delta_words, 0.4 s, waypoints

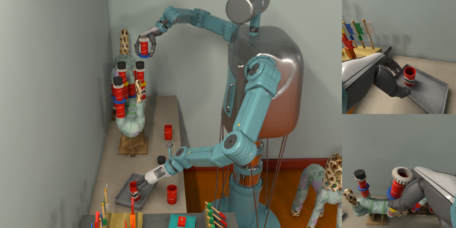R -128 641 1689, -16 88 -44, -94 0 33, 47, tips 16 14 125, 20 76 126, 4 76 126. L -103 1029 1203, -37 82 44, 76 0 65, 58, tips 15 -10 124, 21 -83 126, 4 -83 125. Base. Camera 1133, 0 50 87, 100 0 0

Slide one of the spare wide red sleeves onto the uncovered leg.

R right 0 close 14t499512499i499492499m500497499 L right 91 near 6 cw 2 close 1t500500500i500500500m500500500 B500501500
